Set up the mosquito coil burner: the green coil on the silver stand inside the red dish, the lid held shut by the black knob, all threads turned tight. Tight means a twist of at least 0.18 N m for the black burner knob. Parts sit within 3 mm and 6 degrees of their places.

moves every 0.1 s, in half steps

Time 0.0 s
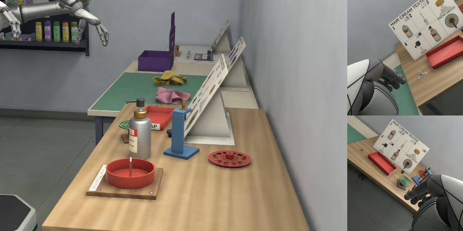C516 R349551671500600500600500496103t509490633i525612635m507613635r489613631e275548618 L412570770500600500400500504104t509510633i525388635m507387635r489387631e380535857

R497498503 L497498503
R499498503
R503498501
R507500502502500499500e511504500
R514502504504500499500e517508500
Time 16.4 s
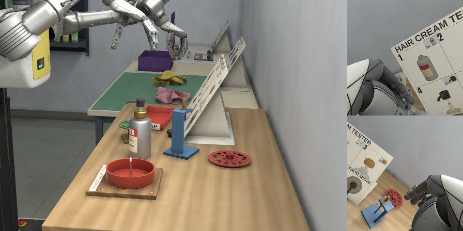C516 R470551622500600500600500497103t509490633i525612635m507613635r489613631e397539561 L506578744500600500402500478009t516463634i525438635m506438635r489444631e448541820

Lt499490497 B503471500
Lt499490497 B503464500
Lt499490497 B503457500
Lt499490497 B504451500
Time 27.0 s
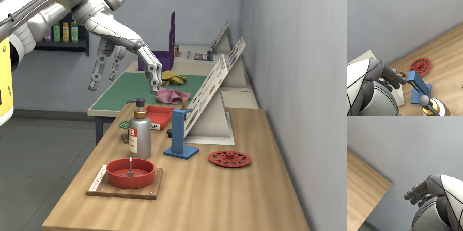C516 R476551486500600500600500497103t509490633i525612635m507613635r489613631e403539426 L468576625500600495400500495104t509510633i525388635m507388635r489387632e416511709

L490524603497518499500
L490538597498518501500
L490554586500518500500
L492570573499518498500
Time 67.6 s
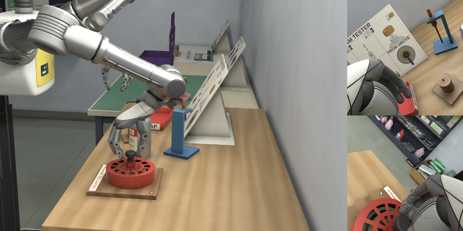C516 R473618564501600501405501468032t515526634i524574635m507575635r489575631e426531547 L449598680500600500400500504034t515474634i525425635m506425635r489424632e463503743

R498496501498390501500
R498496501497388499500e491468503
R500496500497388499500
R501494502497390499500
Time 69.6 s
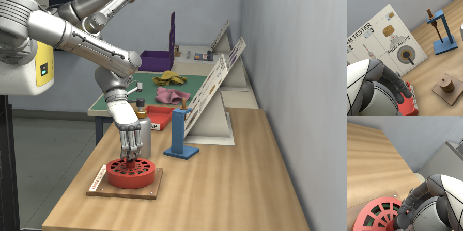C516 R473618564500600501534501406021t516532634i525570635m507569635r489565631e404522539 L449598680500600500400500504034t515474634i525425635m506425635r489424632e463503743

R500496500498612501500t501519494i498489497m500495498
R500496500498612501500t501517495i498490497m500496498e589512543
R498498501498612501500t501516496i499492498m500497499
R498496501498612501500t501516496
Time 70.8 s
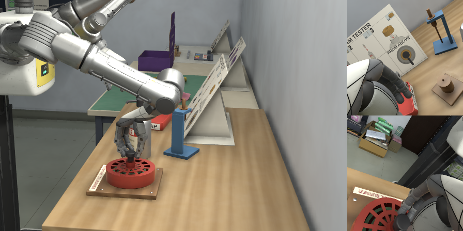C516 R473618564500600500417500555022t515531634i525570635m507569635r489565631e421536544 L449598680500600500400500504034t515474634i525425635m506425635r489424632e463503743

R494498500500612500500t502524492i498489496e440500468
R494496500501612497500t502524493i499489497
R494496502501614497500t502525492m500496499
R494496502502614499500t502526491i498488496
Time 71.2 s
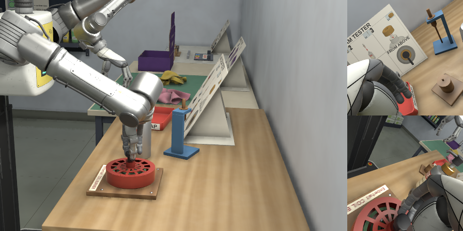C516 R474618564500600499485501599022t515531634i525570635m507569635r489565631e405534536 L449598680500600500400500504034t515474634i525425635m506425635r489424632e463503743

R494496502502612499500t502524492i498488496
R494496502502612499500t501516496i499492498m500497499
R494496502501612497500t500505499i500497500m500499500
R495496504501592497500t500499500i501500500m500501500
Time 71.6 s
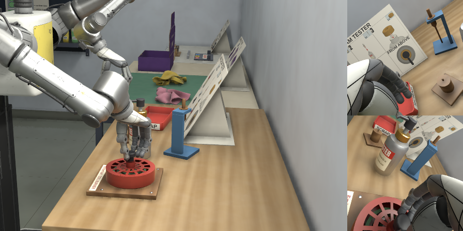C516 R473618563499600499562501579023t515531634i525571636m507569635r489565631e386530533 L449598680500600500400500504034t515474634i525425635m506425635r489424632e463503743

R495496504501510497500i500501500r500501500
R495498504502430499500t500499500r500502500e551510505
R499500504502396499500i500501500m500500499r500502500
R501498502500390500500t500497500i500503500m500502500r500504500
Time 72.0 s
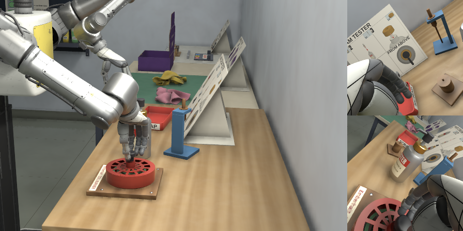C516 R473618564501600500518500598027t515528634i526572636m507571635r489567631e392531533 L449598680500600500400500504034t515474634i525425635m506425635r489424632e463503744

R497498503498388501500t500497500m500503500
R497496503499388503500
R497496503499390503500t500499500r500504500
R499498503496390501500m500501500r500506500e591508540
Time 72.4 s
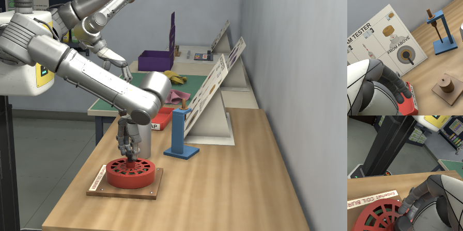C516 R473618564501600501440500580032t514526634i525574636m507574635r489572631e411536538 L449598680500600500400500504034t515474634i525425635m506425635r489424632e463503743

R499498503496388501500t500501500
R499496503496388501500
R498496501496390501500
R498496501496390501500e543480531
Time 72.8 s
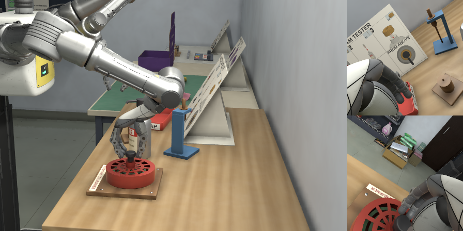C516 R473618564501600502400500509032t515526634i525574636m507574635r489576631e423535545 L449598680500600500400500504034t515474634i525425635m506425635r489424632e463503743

R498496501496390501500
R499496503496388499500
R498496501496388499500
R497496499497390499500e490472501
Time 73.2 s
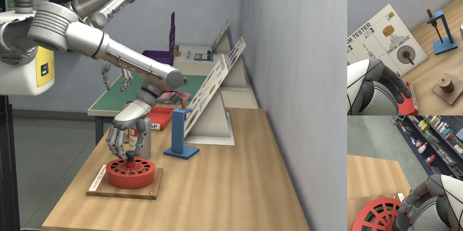C516 R473618564500600501427500432031t515526634i525574636m507574635r489576631e425529548 L449598680500600500400500504034t515474634i525425635m506425635r489424632e463503743

R500496500497390499500
R501496502497388499500
R501496502499388498500
R498496501499390498500e429480468
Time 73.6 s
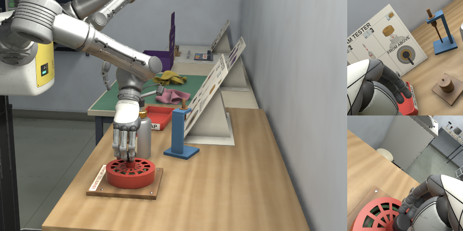C516 R473618564499600501501501400031t515527634i525574636m507574635r489576631e417524544 L449598680500600500400500504034t515474634i525425635m506425635r489424632e463503743

R498496501501390496500
R499496503501388497500t501503500i499497500m500498500r500498500
R499496504501388497500t501506500i499494500m500495500r500495500
R499494503501400496500r500495500
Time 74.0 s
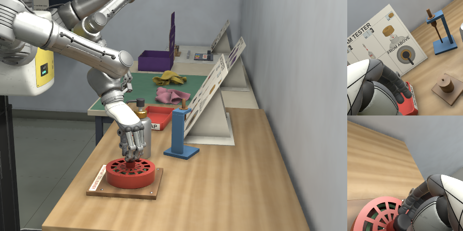C516 R473618564498600500574501433025t515530635i525572636m507571635r489572631e397523537 L449598680500600500400500504034t515474634i525425635m506425635r489424632e463503743

R499494503501440496500t500501500i500499500m500501500r500495500
R499494503501478496500t501510497i499493498m500499499r500495500
Rt502519494i499488496m500497498
Rt502524492i499485495m500494498
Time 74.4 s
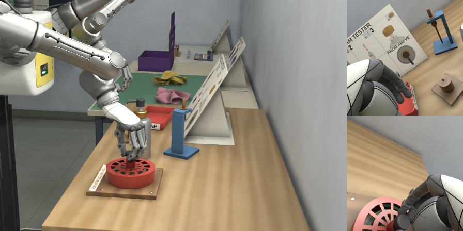C516 R473618564500600499585500447023t515531634i525571636m507570634r489567631e388523535 L449598680500600500400500504034t515474634i525425635m506425635r489424632e463503744

R499496503502512499500t502524491
R499496503502552499500t502525492i498484495m499494499r500499500e556492514
R501496502500590500500t502524492
R501496504498608501500t502524492
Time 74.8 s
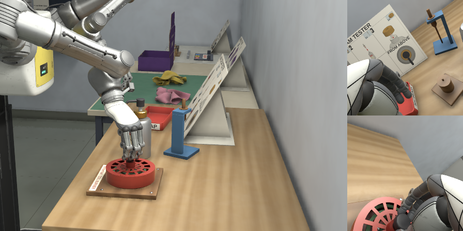C516 R473618564500600501553501415021t516532634i525570636m506569635r489566631e398522537 L449598680500600500400500504034t515474634i525425635m506425635r489424632e463503743

R501498502498612501500t502523492i498485495m500496498e610502542
R500498500498612501500t501520494i498488496m501497499
R498496501498612501500t501518494m501498499
R498498501498612501500t501517495i498489497m500499500
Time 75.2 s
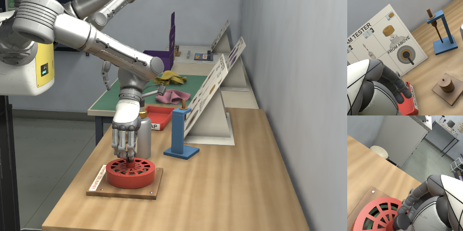C516 R473618564500600501472501404022t515531634i525570635m507569634r489566631e418524544 L449598680500600500400500504034t515474634i525425635m506425635r489424632e463503743

R498498501498612501500t501516495i498490497e556524527
R498496501498612501500t501517495
R498498501500612500500t501517495
R497498499500612500500t501518495i499489497m500498499
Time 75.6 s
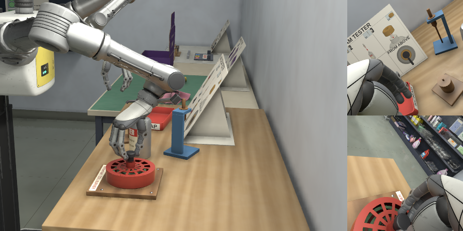C516 R473618564501600500410501456022t515531634i525570635m506569635r489566631e426530548 L449598680500600500400500504034t515474634i525425635m506425635r489424632e463503743

R496498499500612500500t501518495
R496498499500612500500t501519494e494526489
R496498499500612500500t501519494
R496496499500612500500t501519495
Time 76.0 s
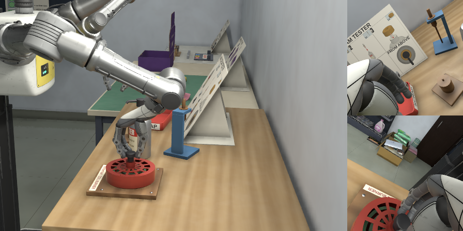C516 R473618564500600499407500537022t515531634i525570636m506569634r489566631e424535545 L449598680500600500400500504034t515474634i525425635m506425635r489424632e463503743

R494496500502612499500t501518495
R494498500502614499500t501519494e439504466
R494498500502614499500t501518495
R494498500500612500500t501518495i498490497
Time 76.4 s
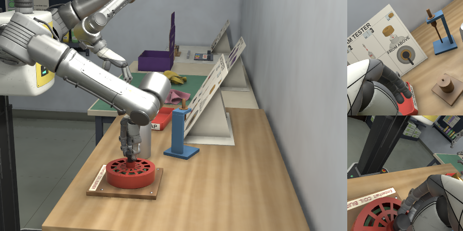C516 R474618564500600499465501594022t515531634i525570636m506569634r489566631e410536538 L449598680500600500400500504034t515474634i525425635m506425635r489424632e463503743

R494496502502612499500t501518495
R494498502501612497500t501518495
R494498502501612497500t500512497i499493498m500499500
R494496502501612497500t500504499i500498499
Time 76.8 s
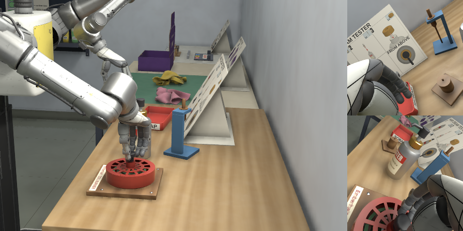C516 R473618564499600499546501589022t515531634i525570636m506569634r489566631e391532533 L449598680500600500400500504034t515474634i525425635m506425635r489424632e463503743

R494496502501592497500t500499500i501500500m500501500
R495498504502512499500i500501500r500501500
R497498503502432499500t500499500m500501500r500502500e553514505
R499500503502396499500t500499500i499501500r500502500
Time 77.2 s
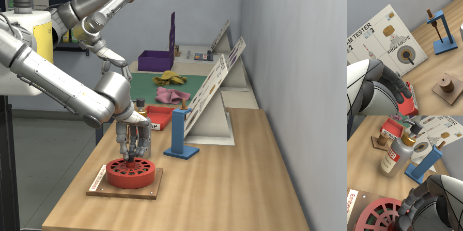C516 R473618564500600500539500592026t515529634i525571636m506571635r489567631e388531533 L449598680500600500400500504034t515474634i525425635m506425635r489424632e463503744

R501498502500388500500t499497500i500503500m500503500r500504500
R499498503500388500500t499497500i500503500e604526525
R497496503498388501500i500503500r500503500
R497496503496390501500t500499500i500501500r500505500
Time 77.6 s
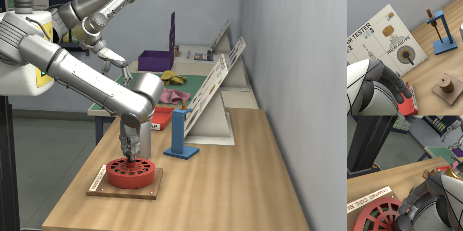C516 R473618564502600501457500590032t514526634i525575636m506574635r489571631e406535537 L449598680500600500400500504034t515474634i525425635m506425635r489424632e463503743

R497498503497390503500
R499498503497388503500t500501500e583500543
R499498503496388501500
R499496503496390501500m500501501
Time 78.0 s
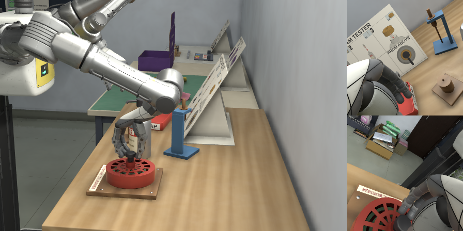C516 R473618564501600501404500529032t515526634i525575636m506574635r489575631e421535544 L449598680500600500400500504034t515474634i525425635m506425635r489424632e463503743

R498496501496390501500
R498496501496388499500
R498496501496388499500e514472516
R498496501496390499500
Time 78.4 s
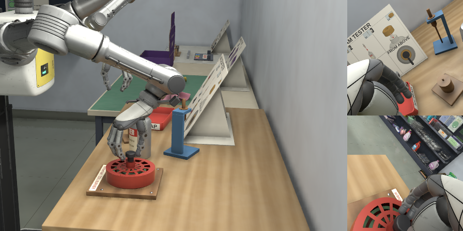C516 R473618564500600501414501449032t515527634i525575636m506575636r489575631e426531547 L449598680500600500400500504034t515474634i525425635m506425635r489424632e463503743

R498496501498390501500
R500496500498388501500
R500496500497388499500e463472485
R498496501499390496500
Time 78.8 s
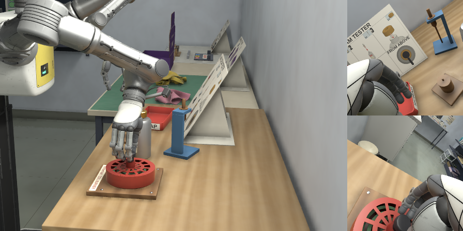C516 R473618563499600501480500402032t515527634i525575636m506575636r489575631e420525545 L449598680500600500400500504034t515474634i525425635m506425635r489424632e463503743

R499496503499390498500
R499496503499388498500
R499496503501388497500t500503500i500497500m501497500r500498500e403490464
R499496503501388497500t501506500i500494500m501494500r500495500
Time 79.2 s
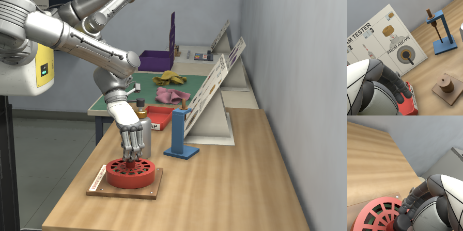C516 R473618564498600500559501419029t515528634i525573636m507573636r489574631e402523538 L449598680500600500400500504034t515474634i525425635m506425635r489424632e463503743

R499496503501400496500i500494500r500495500
R498496501501440496500t500504499i500498499m500499499r500494500
Rt501514496i499494498m499498498
R499496503501496497500t502522493i498489496m499496497
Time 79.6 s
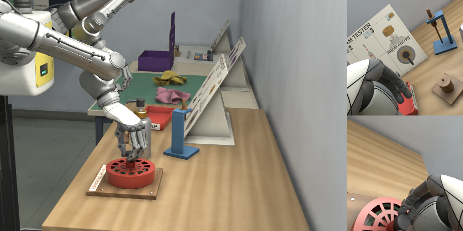C516 R473618564499600500585500447023t515531634i525571635m506570635r489567631e389523535 L449598680500600500400500504034t515474634i525425635m506425635r489424632e463503744

Rt502523492i498488496m500495498
Rt502523492i498487496m500495498
R498496501502512499500t502524492i499486496m500494499r500499500
R499496503502552499500t502524492
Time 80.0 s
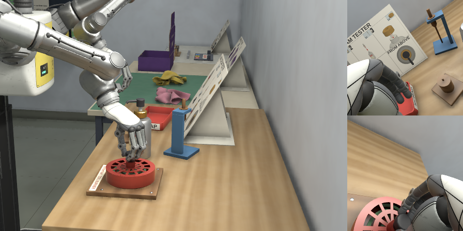C516 R473618564500600501580501440021t516532634i525570635m506569635r489566631e389523535 L449598680500600500400500504034t515474634i525425635m506425635r489424632e463503743

R501496502500592500500t502524492m500494498e596496525
R501498502498608501500t501523493
R501498502498612501500t501521493i498488496m500495498e610502540
R498496501498612501500t501520494i498489497m500496499
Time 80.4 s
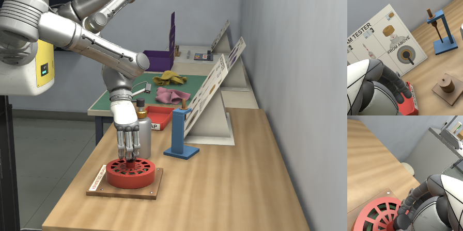C516 R473618564500600501513501401021t515531634i526570635m506569635r489566631e409523541 L449598680500600500400500504034t515474634i525425635m506425635r489424632e463503743

R498496501498612501500t501518494i498491497m500497499
R498498501498612501500t501517495e571522534
R498498501498612501500t501516495i498492497m500498499
R498496501498612501500t501516495
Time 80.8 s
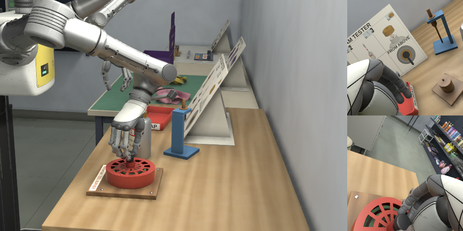C516 R473618564500600500436500424022t515531634i525570635m506569635r489566631e423527547 L449598680500600500400500504034t515474634i525425635m506425635r489424632e463503743

R497498499500612500500t501518495i499491498m500497499
R496498499500612500500t501521494i499489497m500496499e516530503
R496496499500612500500t501523492i498488496
R496498499500612500500t501523492
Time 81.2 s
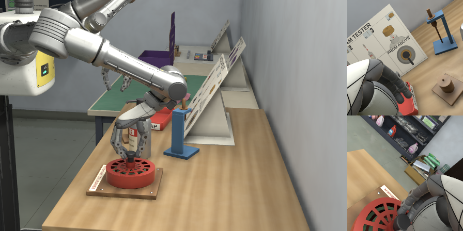C516 R473618564500600500400500496022t515531634i525569635m506569635r489566631e426533547 L449598680500600500400500504034t515474634i525425635m506425635r489424632e463503743

R496498499500612500500t501521493i498490497
R496496499500612500500t501520494e463516475
R494498500499612498500t501521494
R494498500499612498500t501521494
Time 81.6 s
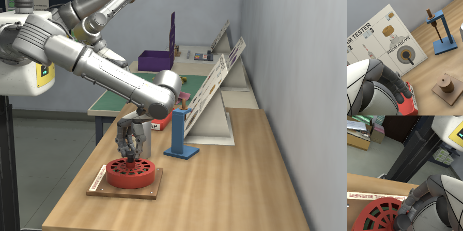C516 R473618564500600499430500571022t515531634i525569635m506568635r489566631e418537542 L449598680500600500400500504034t515474634i525425635m506425635r489424632e463503743

R494496500501612497500t501521494
R496498499501612497500t501520494m500497499e418490467
R494498502502612499500t500520494i499491497
R494496502502614499500t500519494m500497499
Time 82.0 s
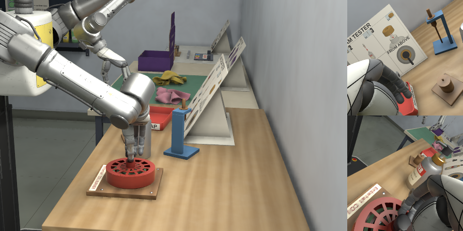C516 R473618564499600499506501600022t515531634i525569635m506569635r489566631e401534535 L449598680500600500400500504034t515474634i525425635m506425635r489424632e463503743

R494498502501614497500t500513496i499494498m500498499
R494498502501612497500t500504499i500498500m500499500
R494496502501590497500t500499500i499500500m500501500
R495496504501510497500i500501500r500501500
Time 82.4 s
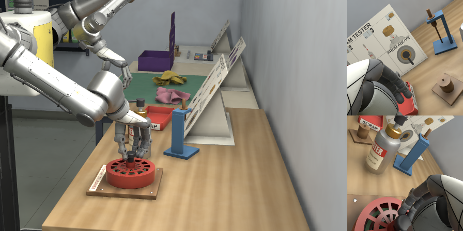C516 R473618564499600500567501574025t515530634i525571635m506571635r489566631e383530532 L449598680500600500400500504034t515474634i525425635m506425635r489424632e463503744

R497498503501432497500t500499500r500502500e553512505
R501500502500396500500t500499500i500501500m500500499r500502500
R501500502500390500500t499497500i500503500m500503500r500504500
R499498503500390500500t499497500
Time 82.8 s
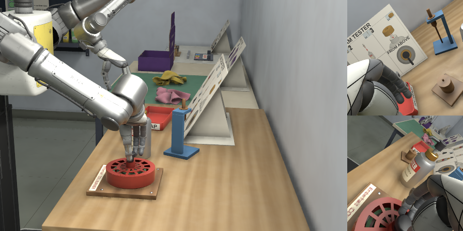C516 R473618564501600500498500600029t515527634i525573635m506573635r489569631e397533534 L450598680500600500400500504034t515474634i525425635m506425635r489424632e463503743

R497496503498388501500m500502500
R499496503496388501500t500499500m500501500r500504500e598514537
R499496503497388503500r500505500
R499496503497390503500t500501500
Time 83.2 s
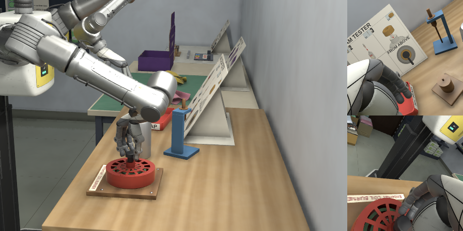C516 R473618564501600501424500565032t514526634i525574635m506574635r489574631e415537540 L449598680500600500400500504034t515474634i525425635m506425635r489424632e463503743

R498498501496390501500
R498498501496390499500e555486536
R498496501496388501500
R499494503496388501500
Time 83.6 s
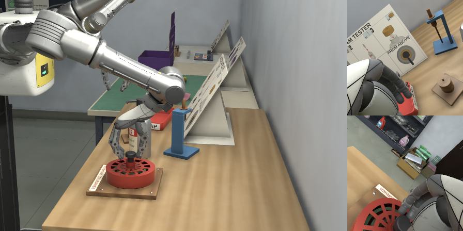C516 R473618564500600501401500488032t515526634i525574635m506574635r489575631e425534546 L449598680500600500400500504034t515474634i525425635m506425635r489424632e463503743

R501496502497390499500
R500498500497390499500e500474506
R498496501497388499500
R498496501497388499500
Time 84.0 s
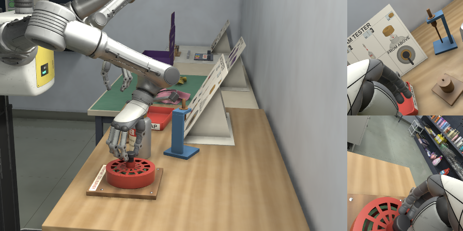C516 R473618564499600501442501418031t515526634i525574635m506574635r489575631e424529547 L449598680500600500400500504034t515474634i525425635m506425635r489424632e463503743

R500496500497388499500e463472485
R501496502499388498500i500501500
R499496503499390498500
R499496503499390496500
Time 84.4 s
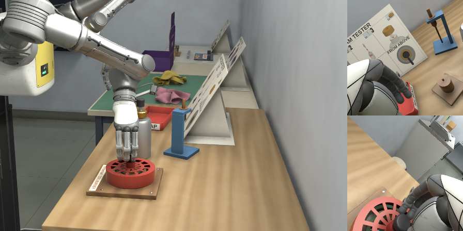C516 R473618563498600500521501402031t515527634i525575635m506574635r489575631e413524542 L449598680500600500400500504034t515474634i525425635m506425635r489424632e463503743

R499496503501388496500t500503500i500498500m500499500r500498500
R499496503501388497500t501505500i500496500m500496500r500495500e395494467
R499494503501398497500t501505500i500496500r500495500
R499494503501438496500t500500499i500496500m500496500r500495500
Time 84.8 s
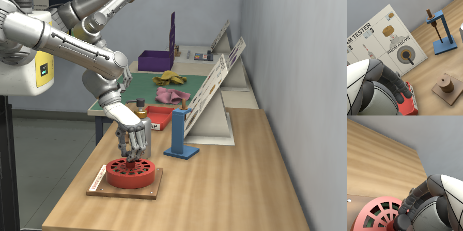C516 R473618563499600499583501444025t515530635i525572635m506571635r489571631e392523536 L449598680500600500400500504034t515474634i525425635m506425635r489424632e463503743

Rt500506498m500501500r500496500
Rt501516496i499492498m500498499
Rt502525492i498488496m500496498
R499496503502510499500t502525492i498488496m500495498
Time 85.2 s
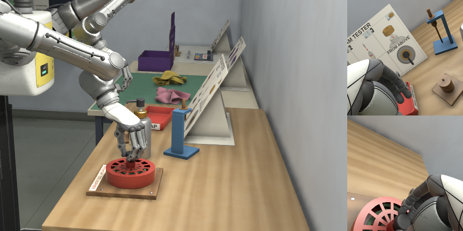C516 R473618564500600500584500446022t516532634i525571635m506570634r489567631e389523535 L449598680500600500400500504034t515474634i525425635m506425635r489424632e463503744

R499498503502550499500t502525491i499486495m500494498r500499500
R501498502500590500500t502524492
R501498502498608501500t502524492i498485495e612496535
R501496502498612501500t502524492
